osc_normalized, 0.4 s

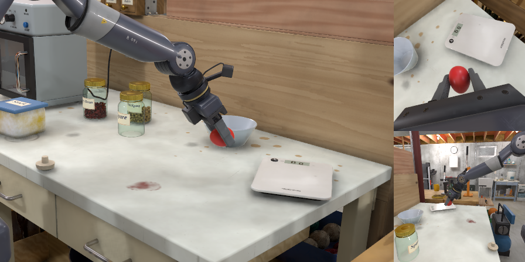R 160 668 97, 13 55 -83, 97 -24 0, 45. Camera 1008 -116 455, -74 61 -29, 63 78 4

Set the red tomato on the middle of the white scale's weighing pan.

[0.440, 0.343, -0.057, -0.006, 0.006, -0.053, 0.21]
